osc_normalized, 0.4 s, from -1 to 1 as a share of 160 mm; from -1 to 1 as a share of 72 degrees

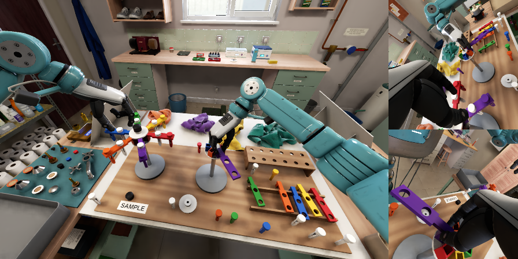R 482 -30 243, -5 -1 -100, -49 87 2, 3, tips 18 33 124, 18 58 125, 6 45 63. L 422 267 370, 0 0 -100, -54 84 0, 20, tips 15 -22 125, 15 -71 125, 6 -44 74. Base. Head 8 41. Camera 133 12 630, 75 10 -65, 14 -99 0

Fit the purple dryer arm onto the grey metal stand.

[0.000, 0.000, -0.002, 0.000, 0.000, 0.000, 0.81, -0.016, -0.155, 0.053, -0.013, 0.147, 0.059, 0.000, 0.000, 0.000, 0.000, 0.000, 0.000, 0.000, 0.000, 0.000, 0.58, 0.000, 0.000, 0.000, 0.000, 0.000, 0.000, 0.000, 0.000, 0.000, 0.000, 0.000, 0.000, 0.000, 0.000]
